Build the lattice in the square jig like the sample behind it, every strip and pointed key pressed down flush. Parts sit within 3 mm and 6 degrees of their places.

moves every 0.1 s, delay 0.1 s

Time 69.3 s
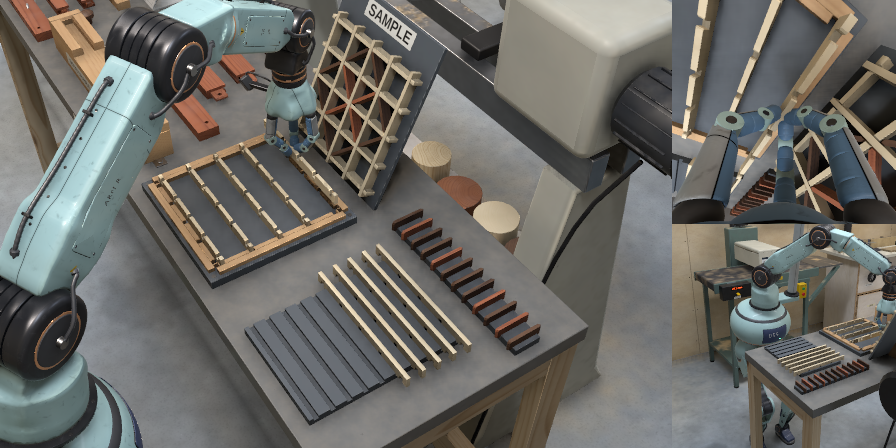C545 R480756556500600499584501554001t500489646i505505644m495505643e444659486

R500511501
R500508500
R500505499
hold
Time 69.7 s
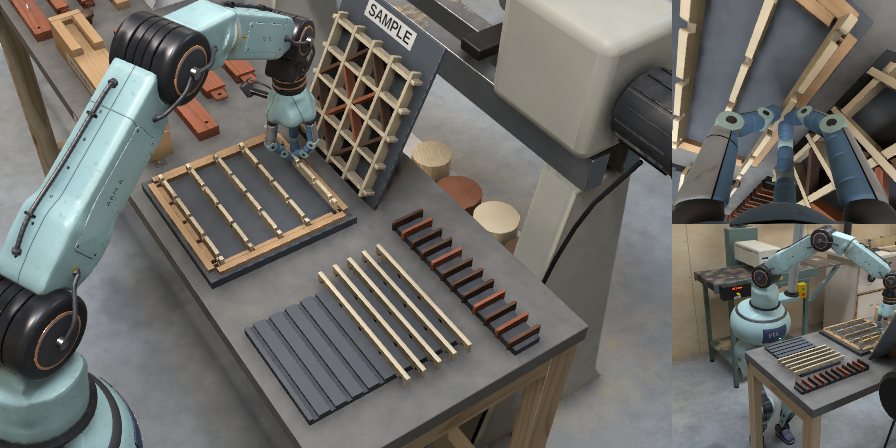C545 R480760556500600499584500554001t500488646i505505644m495505643e445660487

hold
hold
R500501501
R500503501499500501500
R500503501499500502500
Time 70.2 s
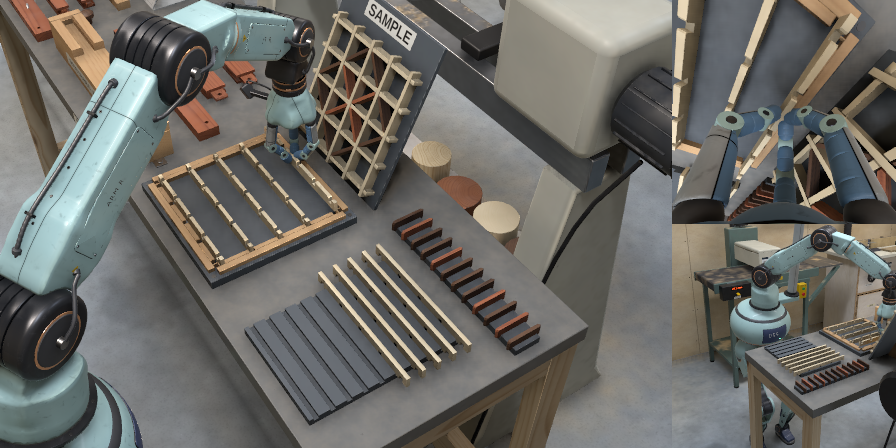C545 R480760556500600499584501554001t500488646i505505644m495505643e445660487

R501503501499500501500
R501504500
R500505500
R500505500
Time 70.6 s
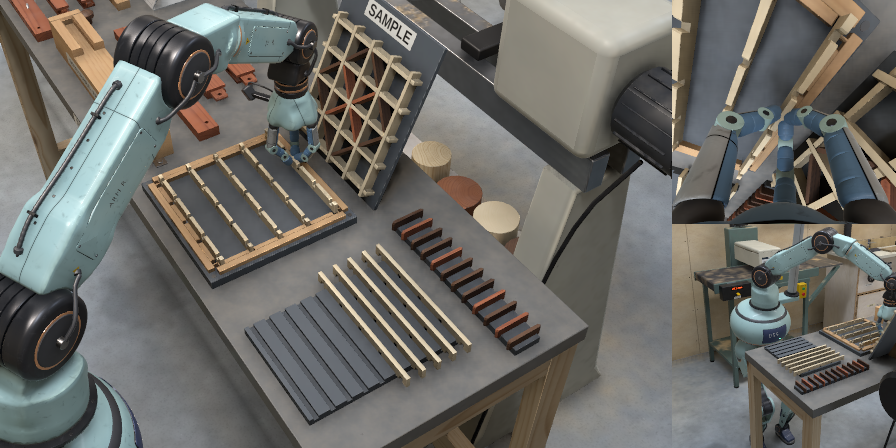C545 R481762556499600498584503554001t500488646i505505644m495505643e445662488

R500506500
R500505500
hold
hold
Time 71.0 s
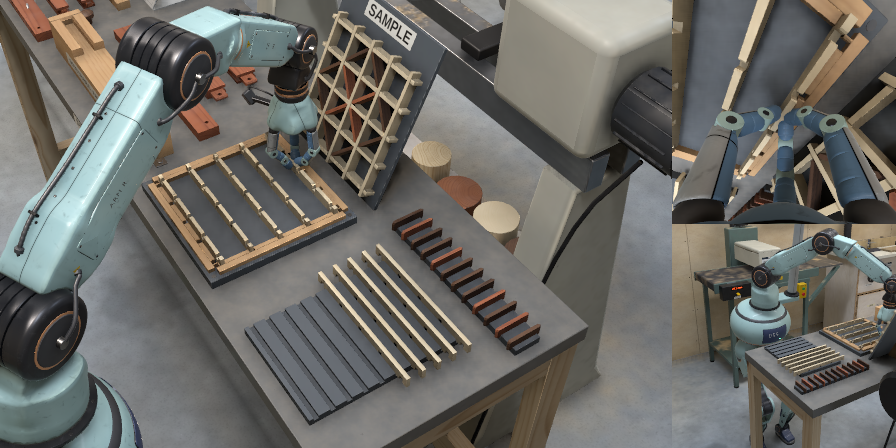C545 R481764556499600498584502554001t500488646i505505643m495505643e446663488

Rt500516491i484489488m516489488
Rt500503499i497498499m503498499
Rt500498500i501501500m499501500
Rt500497500i503502500m497502500
Rt500497499
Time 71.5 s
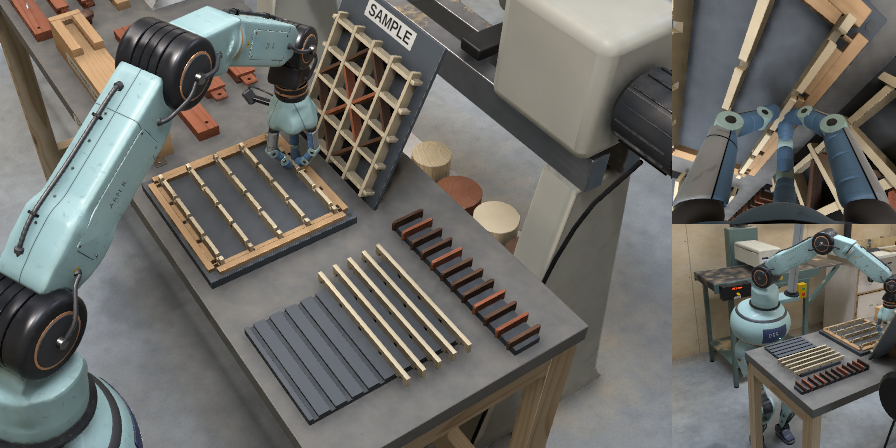C545 R481764556499600498584502554004t500486647i506506644m494506644e446663488

Ri502501500
Ri502501500m499501500
Rt500501500m499501500
R500500500t500501500
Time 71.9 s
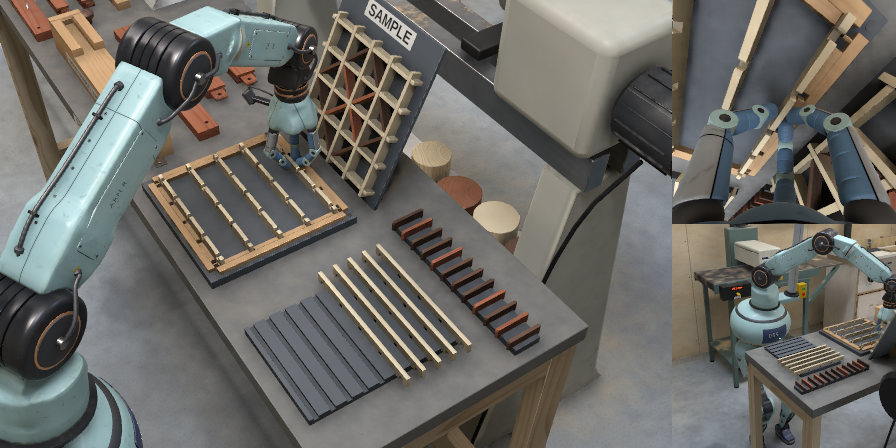C545 R481764556499600498584502554009t500483646i508507643m492507644e446663488

Ri502501501
R500498500
R500495500i501500501
R500492499t500499500i502501501m498501501
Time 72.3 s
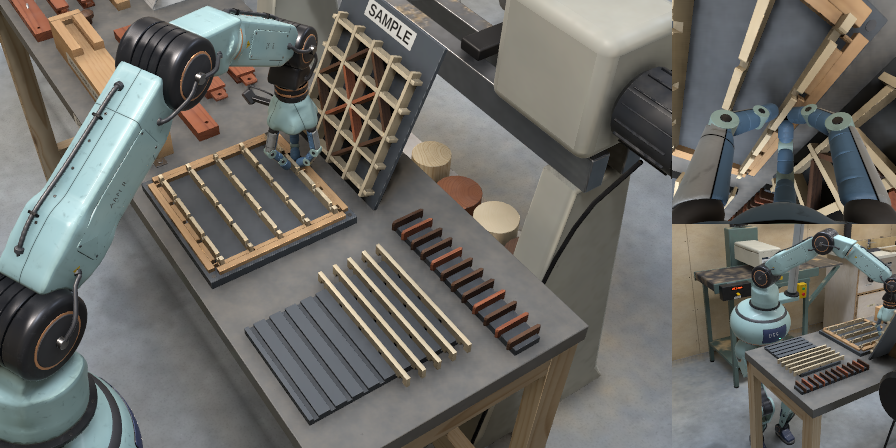C545 R481764556499600498584502554010t500484646i509508644m491508644e446663488

R501490498t500498501i504501502m496501502
R502488493i505501502m495501503
R504487485m495501502
R507489475t500499500i503500501
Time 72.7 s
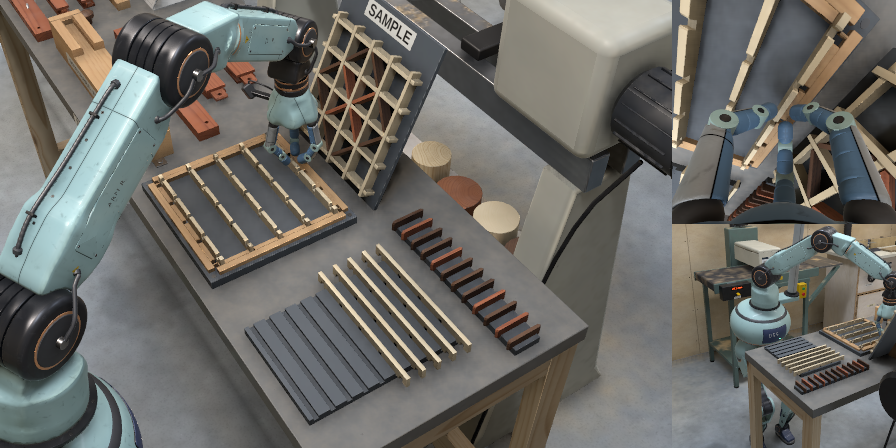C545 R481759555499600498584502554016t500483646i513509646m488509645e445660486

R511494465
R513497458500500500500
R514499455
R514500452500500500500
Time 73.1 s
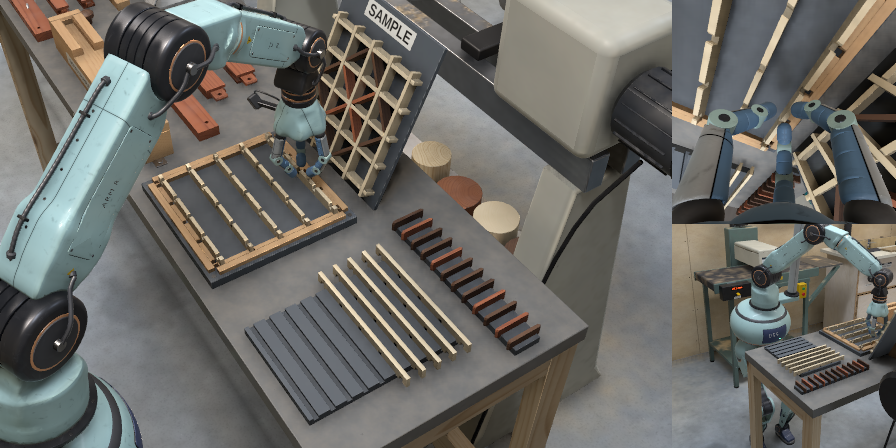C545 R485756541499600498584502554020t500482646i515509647m485509646e446651477

R515500452
R515499452500500500500
R514499452
R514500453500500499500
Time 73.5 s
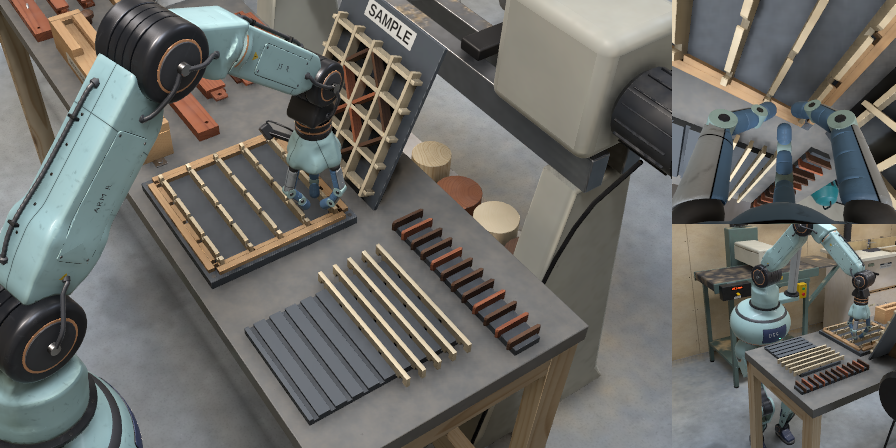C545 R492756520499600499584502554020t500482646i515509647m485509646e448643466

R515500453
R514500452
R514500452500500500500
R514500454
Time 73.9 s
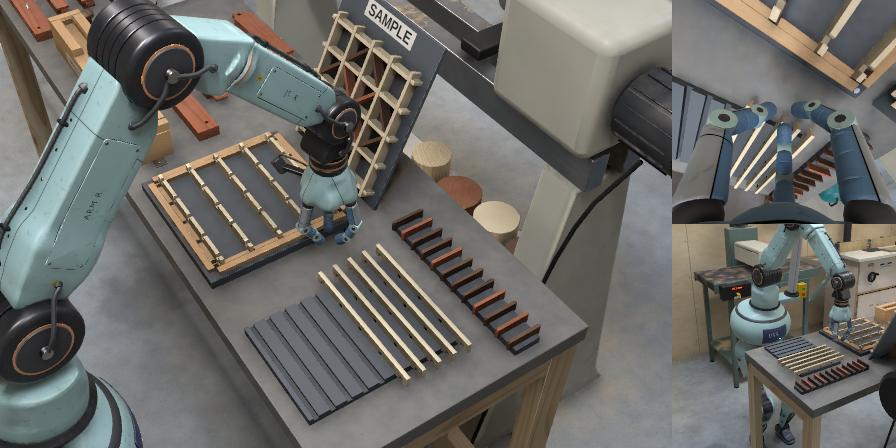C545 R499756496500600500584500554020t500482646i516509647m485509646e448637453

R514502455
R513504458
R511506463
R509507471
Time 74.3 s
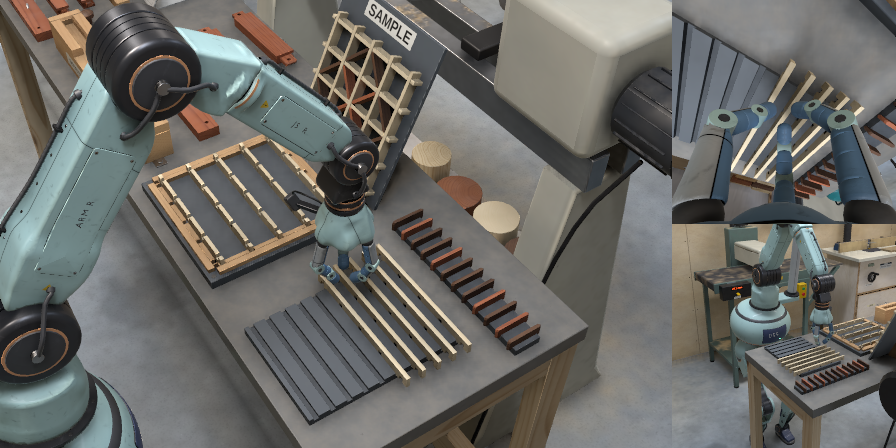C545 R505757479500600500584500554020t500482646i516509647m485509646e450635447

R506507481
R503507490
R501506496
R501504498
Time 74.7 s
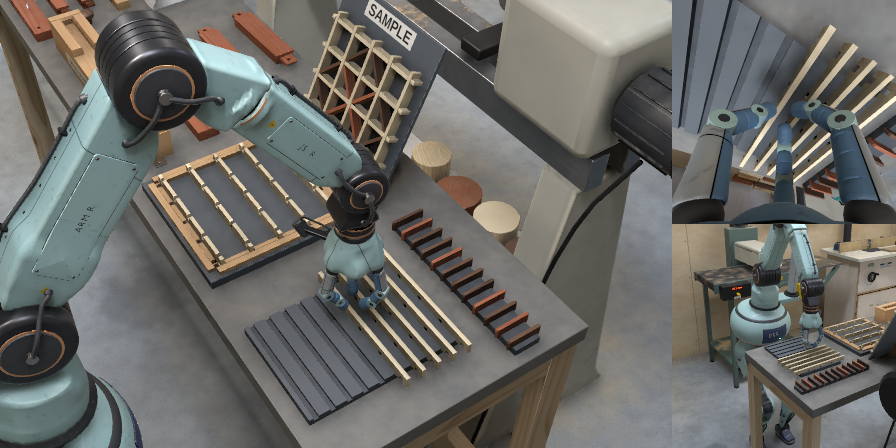C545 R508760469500600500584500554020t500482646i516509647m485509646e452636445

hold
hold
hold
R500503501
R500507501501500499500
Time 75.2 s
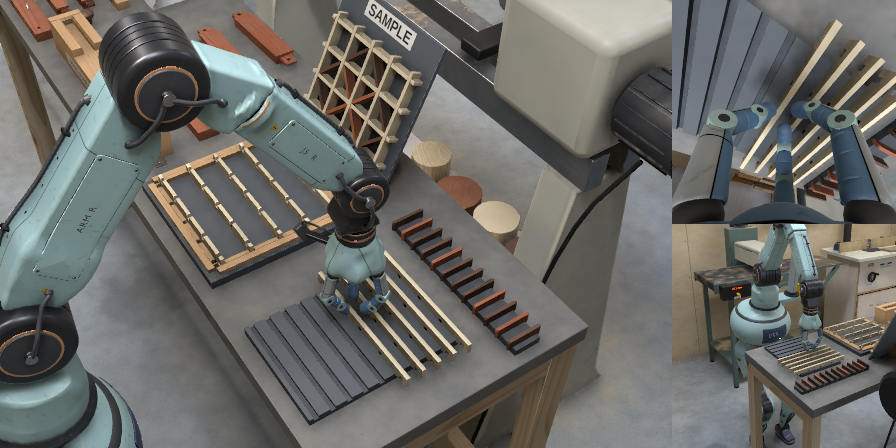C545 R508761469500600500584500554020t500482646i516509647m485509646e453636445

R500509501
R499509500
R500507500
R500505500
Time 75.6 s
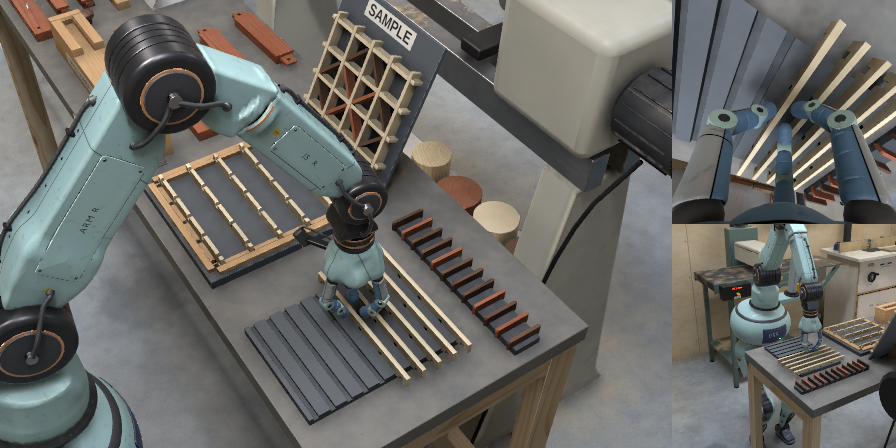C545 R508765469501600500584499554020t500482646i516509647m485509646e454637446

R500503500
hold
hold
Rt500504500i496498500m504497500
hold
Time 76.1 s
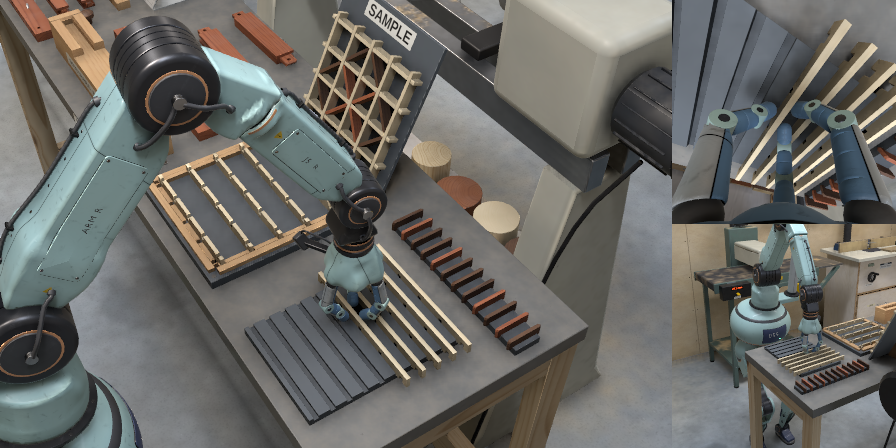C545 R508766469501600500584499554020t500482646i515509647m485509646e455638446

Rt500504500i495498500m504497500
Rt500504500i495497500m504497500
Rt500501500i499499500m501499500
Rt500510495i488492492m513493492
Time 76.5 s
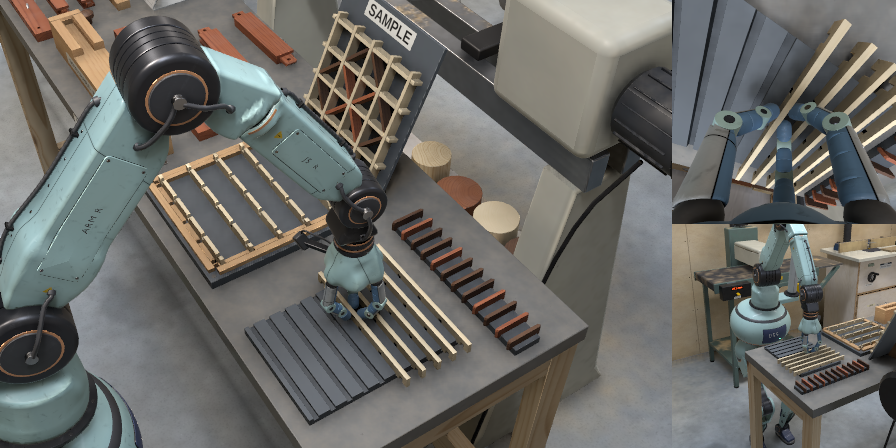C545 R508766469501600500584499554011t500486647i511507647m489507647e455638446

Rt500519488i477486482m523486482
Rt500525483i473483476m527483476
R500499500t500525483i475484477m525484477
R500495500t500524484i475483477
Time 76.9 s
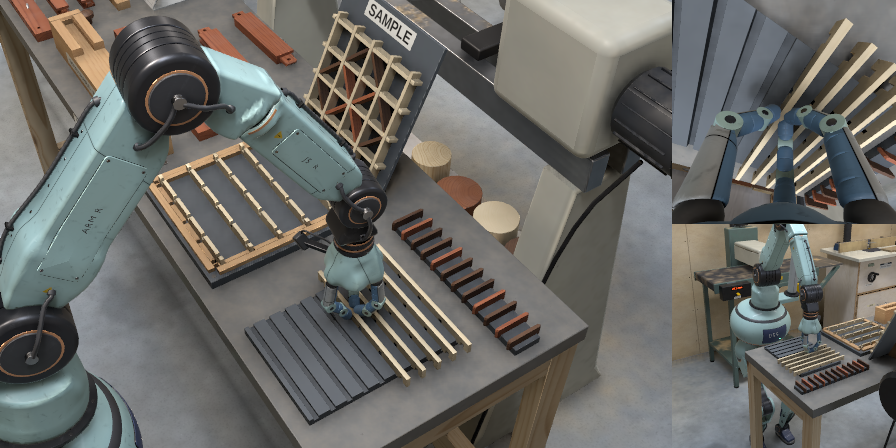C545 R508766469501600500584499554002t500488645i505505644m495505643e455638446

R500489500t500524485
R500482500m525483478
R499477501
R496474505500497500500
